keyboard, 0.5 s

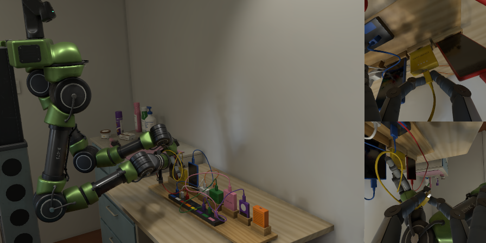R -126 540 1593, -11 32 94, -99 5 -13, 47, tips 0 -8 146, 12 102 130, -12 11 146. L -36 614 1743, 39 89 23, -9 -21 97, 54, tips 0 18 147, 12 -103 128, -12 -4 141. Base. Camera 748, -1 23 97, 100 5 0

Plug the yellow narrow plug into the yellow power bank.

R> x15 L> f1 x17 thumb 0 -16 -7
